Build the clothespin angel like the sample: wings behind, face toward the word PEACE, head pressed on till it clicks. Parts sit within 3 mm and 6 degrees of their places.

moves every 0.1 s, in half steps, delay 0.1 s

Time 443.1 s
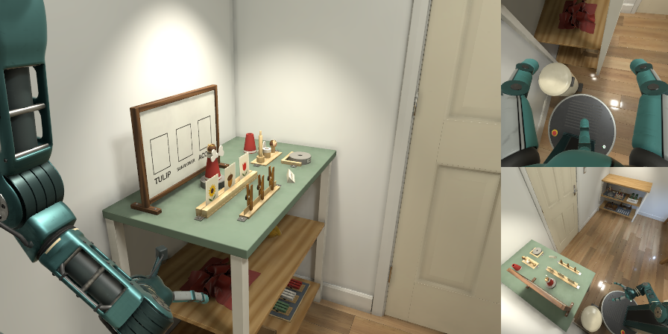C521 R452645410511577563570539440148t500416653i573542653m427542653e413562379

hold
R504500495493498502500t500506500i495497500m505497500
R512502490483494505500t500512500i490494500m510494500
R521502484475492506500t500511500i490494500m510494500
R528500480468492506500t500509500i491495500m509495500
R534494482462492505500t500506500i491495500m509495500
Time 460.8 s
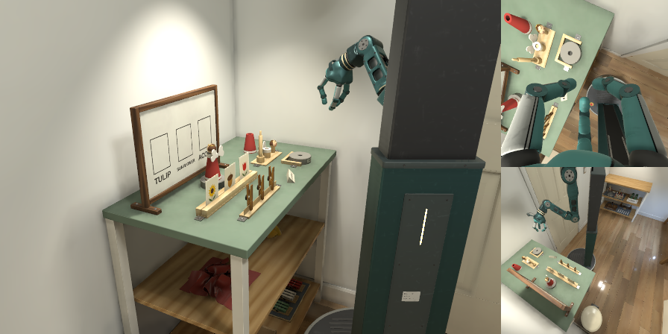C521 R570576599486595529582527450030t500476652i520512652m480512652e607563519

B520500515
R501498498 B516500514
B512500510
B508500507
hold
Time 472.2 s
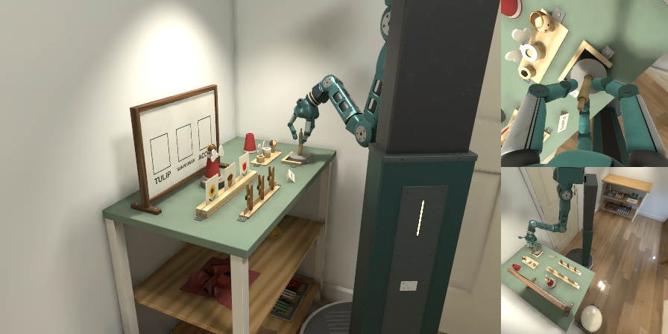C521 R548615618485598512592518466027t500478652i519511652m481511653e597590551

hold
R500494500t500499500i501500500
R497472503t500494500i506503500m495503500
R489448507t500488500i510506500m490506500
R465446521503500503500t500488500i511506500m489506500
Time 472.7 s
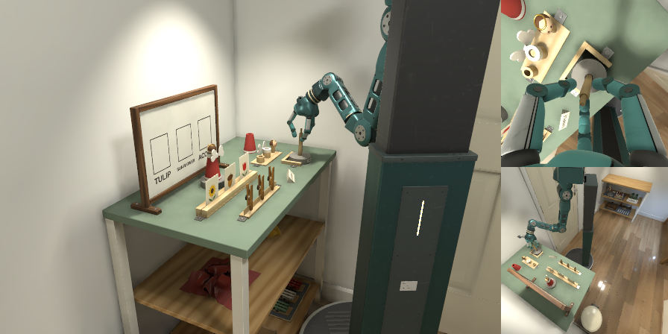C521 R548610619485598512592518466038t500472652i523514652m477513653e595590554

R438458537505500504500t500492500
R419484547507500505500
R413502554509500505500
R410516555509500505500
R410516555509500505500
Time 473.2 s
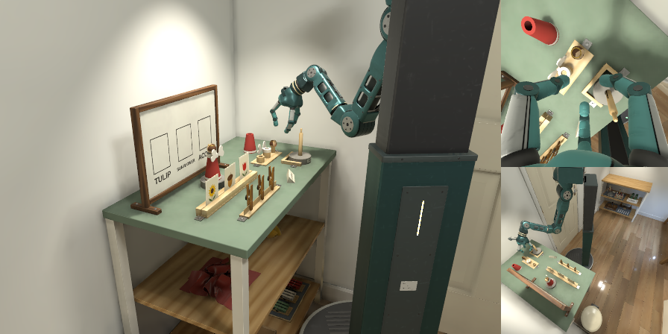C521 R528606631481597517592523467055t500465652i531518652m469518653e585584564

R413516554510500508500
R413516554510500508500
R413516554510500508500
R418516551511500506500
R432514541509500505500
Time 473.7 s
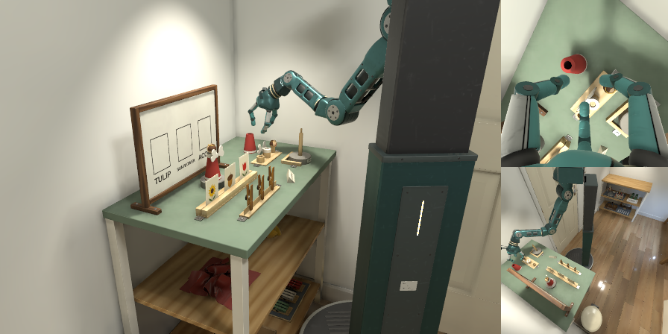C521 R504610646476594525590531470055t500464652i531518652m469518653e574575573

R448510532
R467506520503500503500
R483504511
R494504504
R497500501502500501500
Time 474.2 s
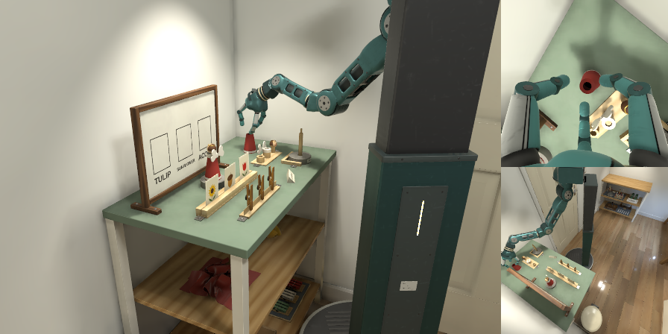C521 R497611649475593527590533470055t500464652i531518652m469518653e569570577

hold
hold
hold
R502518501497500497500
R500538500492502493500
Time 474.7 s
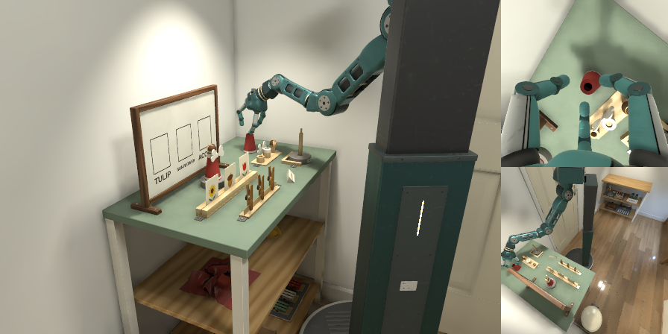C521 R497612649475593527590532470055t500464652i531518652m469518653e569570577

R500550500489502490500
R498550499491500490500t500502500i498499500m503498500
R499540502493500495500t500505500i496498500m505497500
R500528500i496498500
R502514501500500500500t500505500i496498500m505497500
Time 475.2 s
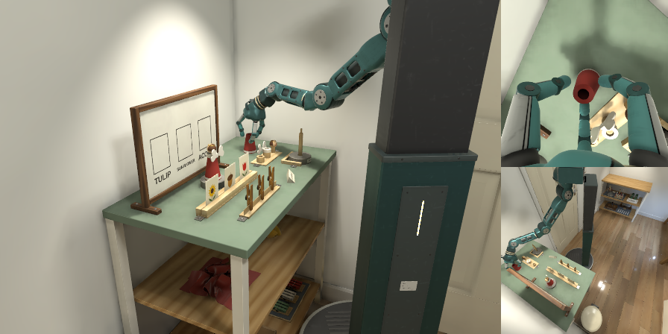C521 R497623650481596520591525467047t500469652i528516652m473515653e566566581

Rt500505500i496498500m505497500
Rt500505500i496498500m505497500
Rt500505500i496498500m505497500
Rt500499500i498499500m501499500
Rt500504498i494496497m507496497
R500500500t500510496i487493494m513493493
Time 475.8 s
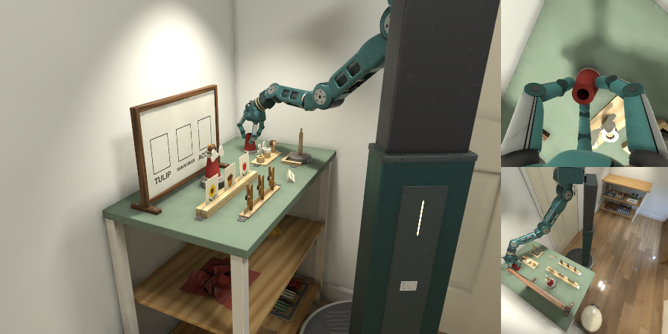C521 R498624649481596520591525468038t500472653i525514653m478513653e566566581

R500492500t500514494i483490492m517490491
R500480500t500513495i484491493
R503452497m515491493
R512428491
R533416480
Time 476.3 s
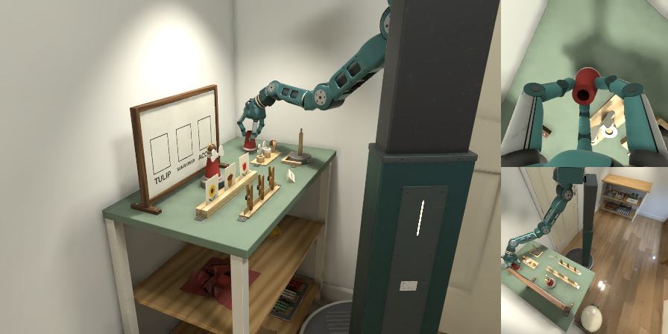C521 R498618649481596521591525468034t500475652i523514652m480512652e567567580

R557424465
R574436454
R582448451
R585454448
R587456448
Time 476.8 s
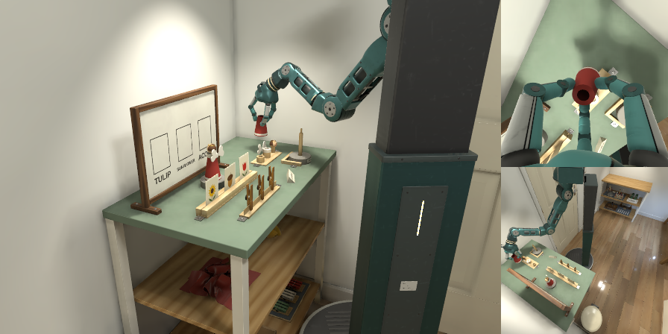C521 R514600639481596521591525468034t500475652i523514652m480512652e577578572

R585456448
R585456448
R585456448
R585456448
R582460451
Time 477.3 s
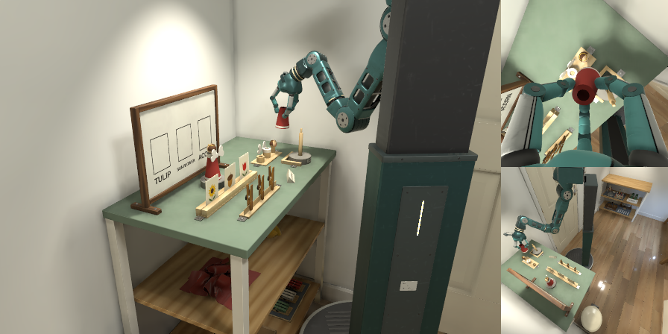C521 R536589626481596521591525468034t500475652i523514652m480512652e587584566

R574470454
R552494468i484490492
R530516483
R511518493
R503508499t500510496i487491494m512493494
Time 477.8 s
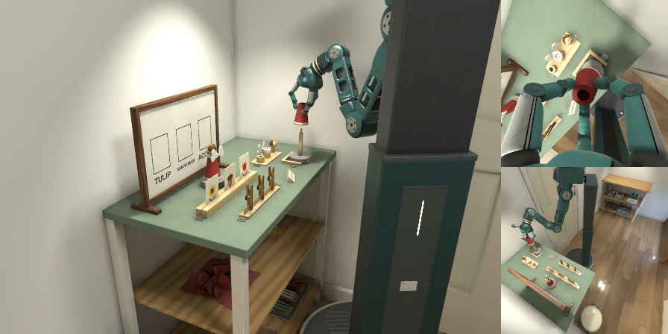C521 R549586617481596521591525468034t500475652i523513652m480512652e593587561

Rt500508497i489492495m510494496
Ri489492495
Ri489492495
Ri489492495
Ri490492495
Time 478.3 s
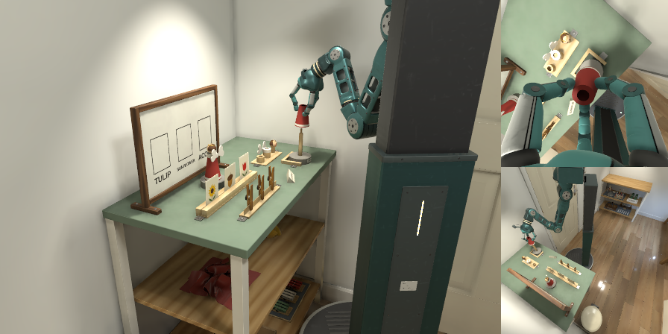C521 R549587617481596520591525468035t500474652i524514652m479512652e593587561

Ri490492495
R500504500i489492495
R498520499498500499500i489492495
R496540499i489492495
R496558501497500497500i489492495
R497570501497500497500i489492495
R497578503497500497500i489492495
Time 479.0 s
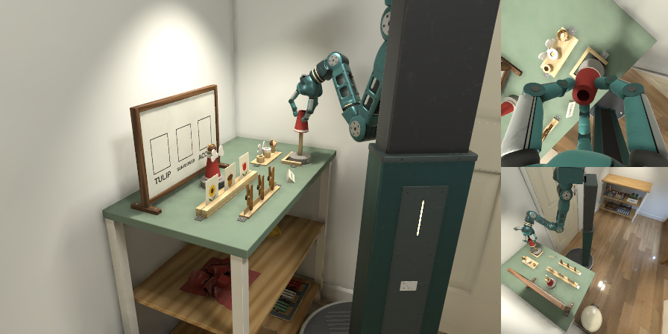C521 R549596617483597519592523467035t500474652i524514652m479512652e595589555

R499582502i489492495
R500578500498500499500t500509497i489491495m511494495
R500568500t500510496i487490494m513493494
R500550500t500508497i490492495m510494495
R500534500i490491495
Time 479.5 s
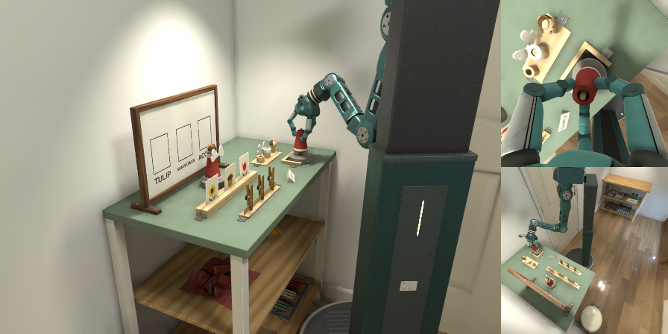C521 R548616617484597516592521467035t500474652i524514652m479512652e598591547

R500518500i490491495m510494496
R500506500i490491495
Rt500509497i489491495m511494496
Rt500510496i487490494m513493494
Rt500512496i486489493m514492494
Rt500512495i485488492m515492493
Ri485488492
Ri485488492
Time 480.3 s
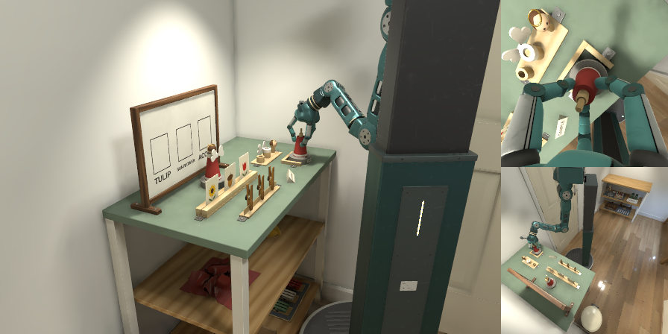C521 R548618617484597517592521467038t500473652i525514652m478513652e599592546

Rt500509497i489491495m511494495
Rt500503499i496497499m504498499
Rt500499500i501500500m499500500
Rt500499500m499501500
Rt500498500i501501500m498501500
Rt500498500i502501500m498501500
Rt500495500i504502500m494503500
Ri504502500m494503500
Ri502501500
hold
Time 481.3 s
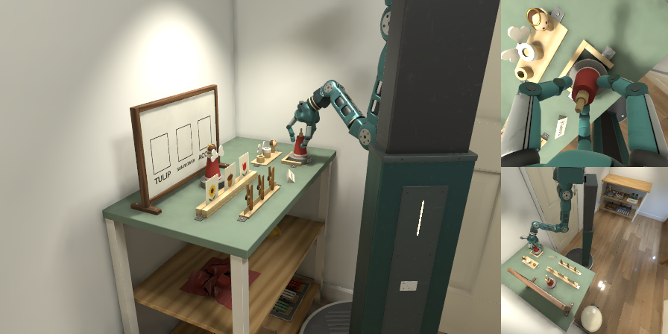C521 R549618617484597517592521467048t500468652i529517652m473516652e599592546

hold
hold
R497474501t500497500i502501500m498501500
R490450503499502502500
R462448512500504506500
R434466519498506510500
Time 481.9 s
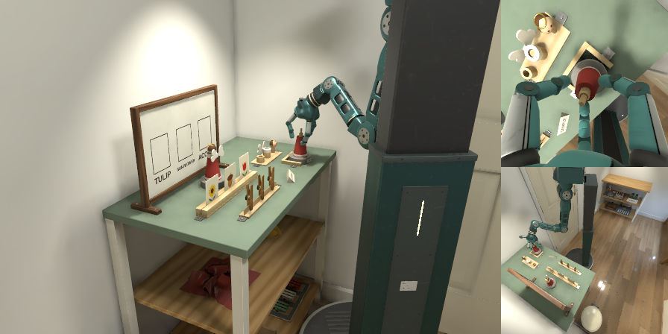C521 R547612618483597517592522466053t500465652i530517652m470517652e596591550

R415492524498506512500
R410516527496506511500
R410526525498506512500
R415526524498508512500
R429522519498506512500
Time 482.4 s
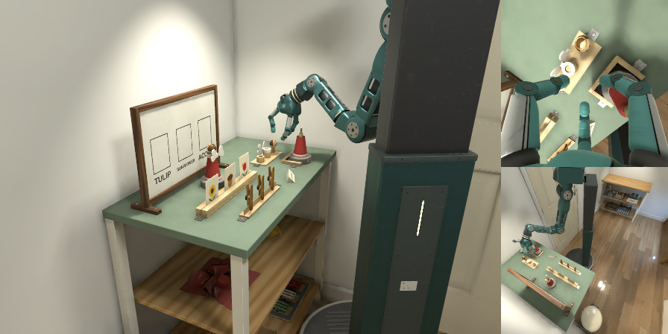C521 R523613625474595516586530460054t500464652i531518652m470517652e588587557

R443518516498504510500
R464512511500504506500
R478506507501502504500
hold
hold
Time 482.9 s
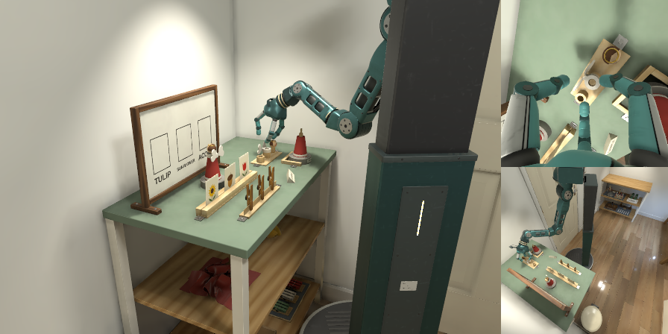C521 R514616627470594515584534457054t500464652i531518652m470517652e584586560

hold
hold
hold
R500520500496500492500
R500540500494500487500
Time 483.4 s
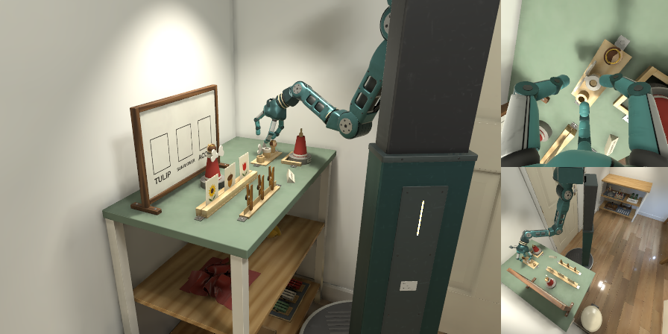C521 R514618627472595514585531457054t500464652i531518652m470517652e584585560

R498552499491500484500
R497552501491500484500t500502500i498499500m502499500
R499544502496500488500t500504500i496498500m504498500
R500532500
R501516498500500500500t500504500i496498500m504498500
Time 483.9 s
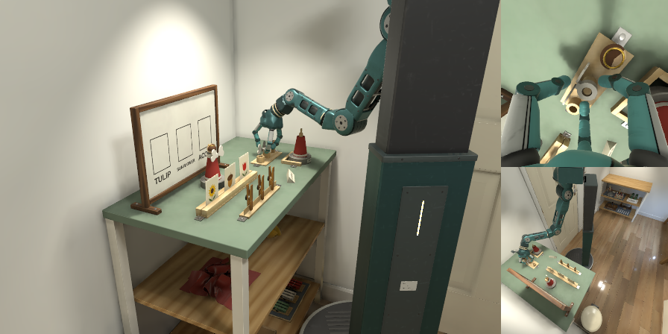C521 R514629627482598510587521456048t500468652i528516652m473516652e581584562

R501506498t500504500i496498500m504498500
R502500501t500504500i496498500m504498500
Rt500504500i496498500m504498500
Rt500504500i496498500m504498500
Rt500504500i496498500m504498500
